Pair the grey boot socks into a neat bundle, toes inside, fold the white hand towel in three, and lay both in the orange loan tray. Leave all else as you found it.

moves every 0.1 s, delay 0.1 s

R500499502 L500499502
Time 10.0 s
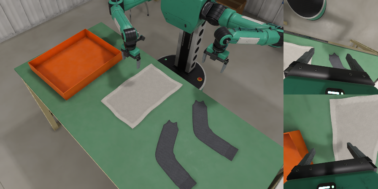C552 R482759510500600501575500433110e458716599 L600740484500600501575501434110e687706511

R500497501 L500497502
R500492501e502494498 L500492501e499492499
R500484501e501486498 L500484501e499484499
R500478502e501479499 L500478502e499477499
R500474502e501476499 L500473502e499474499
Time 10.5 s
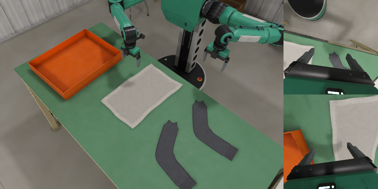C552 R482753510500600501575500433110e458710599 L600734484500600501575501434110e687701510

R500469502e502473498 L500469502e498472499
R500471501e502474498 L500471501e498473499
R500474501e502477498 L500474501e498475499
R500478502e502479498 L500477502e498477499
R500479502e501481498 L500479502e499478499
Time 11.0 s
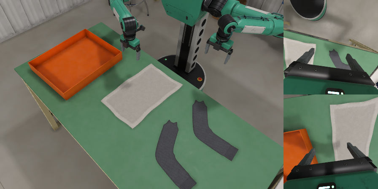C552 R482738510500600501575500433110e458697599 L600719484500600501575501434110e687688511

R500479502e501480498 L500479502e499478499
R500477502e502478498 L500476502e498476499
R500478502e502480498 L500478502e498478499
R500480502e502482498 L500480502e499480499
R500485501e501484498 L500484501e499480499
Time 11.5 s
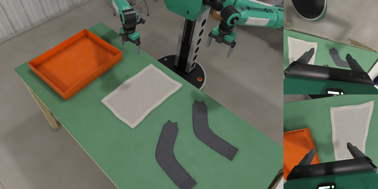C552 R482728510500600501575500433110e458686599 L600709484500600501575501434110e687677511

R500490501e501489498 L500490501e498485499
hold
hold
hold
hold
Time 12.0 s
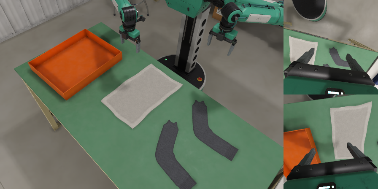C552 R482726510500600501575500433110e458683599 L600707484500600501575501434110e687673511

hold
R500499502 B501502500
B504508498
B508516496
B512525495
B516534493
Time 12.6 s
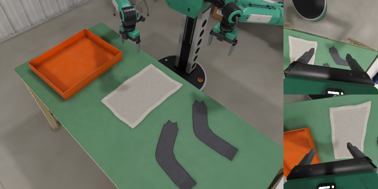C552 R483726505501600500574500433110e460683594 L601706478500600501574501433110e688673503

B520542491
B524548490
B526552490
B528557488
B530560487
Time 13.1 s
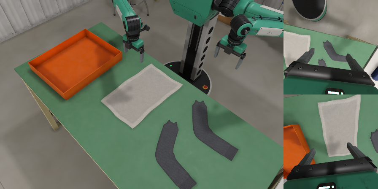C552 R489726482500600501571500430110e469683572 L606707450500600501572501430110e694673473

B531562487
B531563487
B531563487
B530560487
B528557488
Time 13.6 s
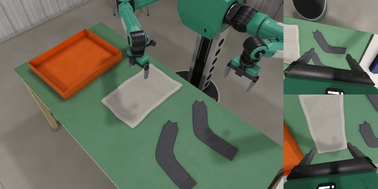C552 R495726452500600501568500427110e479683544 L611707415500600501568501427110e699673434

B526553489
B523547490
B520540492
B516533493
B513525495
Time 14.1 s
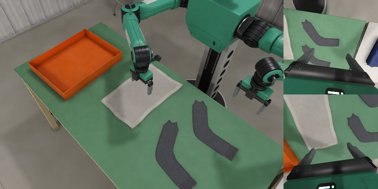C552 R498726432500600501566500425110e486683523 L613707391500600501566501425110e702673405

B508516497
B504508499
hold
hold
hold
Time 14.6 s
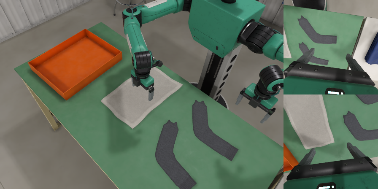C552 R499726427500600501565500424110e487683519 L613706386500600501565501424110e702673400

hold
hold
hold
hold
hold
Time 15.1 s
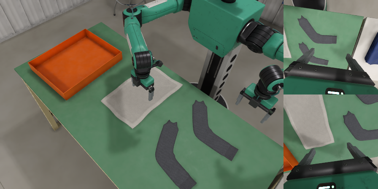C552 R499726427500600501565500424110e487683519 L613707385500600501565501424110e702673400

hold
hold
R505504500500503500460 L496503498500500500460
R511509499500508500460 L491508494500500500460
R520518497500514500460 L483516486500501500460
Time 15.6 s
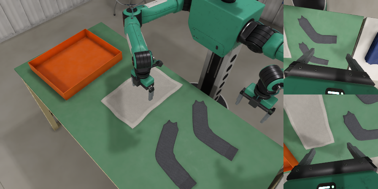C552 R501728427500600501561500421086e488684518 L611708384500600501565501424088e701672399

R528526495499520500461 L476523480499501500460
R536534494499525500500 L469529474499501500478e470489486
R540538493499529500500 L464533471e462492483
R541543493500529500500 L462535469e459498482
R539545493500528500500 L462536469499501500500
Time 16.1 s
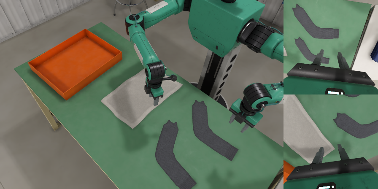C552 R517744423500600500524500403047e493694512 L596722371501600501564500423048e685668392

R538546493499527500500 L463537470
R536546494499526500500 L464537471499501501500
R532543495499523500500 L465538471
R527537496499519500500 L465540472499501501500e450508490
R519526498500514499500 L466541473
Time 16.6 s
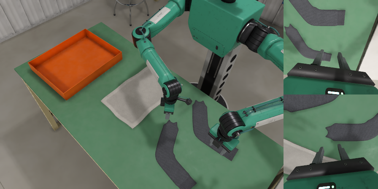C552 R536769419500600500478500402047e502707505 L577743355500600501563500422048e661670386

R512515499500509499500 L466541473
R505506500 L467542473499501501500
L467541473
L471538476499501500500
L475532480e452528506
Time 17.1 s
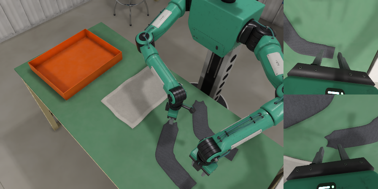C552 R541775418500600500468500405047e504710503 L559766340500600500562500421048e634683385

L482522486e461521506
L488512491
L495504497
hold
hold
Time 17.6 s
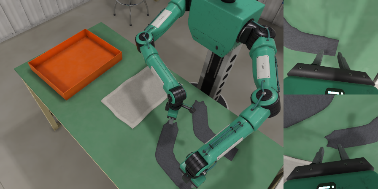C552 R541775418500600500468500405047e504710503 L552775334500600500561500421048e624689387

L500498501
hold
R500498502
R500498503
hold
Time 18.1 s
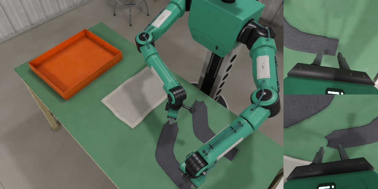C552 R541775418500600500468500405047e504710504 L552775334500600500561500421048e624689387

hold
hold
R501501501 L501501502
R501506500 L502505501
R501512499500499500500 L504511501501500500500
R501517498 L504516501
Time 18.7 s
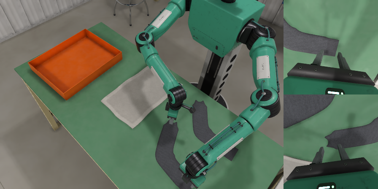C552 R541776418500600500468500405047e505711503 L553777334500600500561500421048e624691387

R501519499500499501500 L503519501
R501519500 L502518501
R501515501 L501515502
R500511501 L500511502
R500507501 L500507502
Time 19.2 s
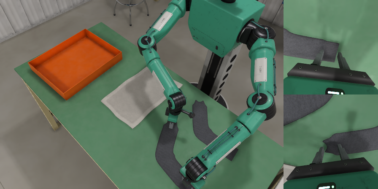C552 R541787417499600500469500405047e508716502 L554787334500600501561500421048e622697388

R500504502 L501503502
R500503502 L501503502
R500503501 L501503502500500500500
L501502502
hold
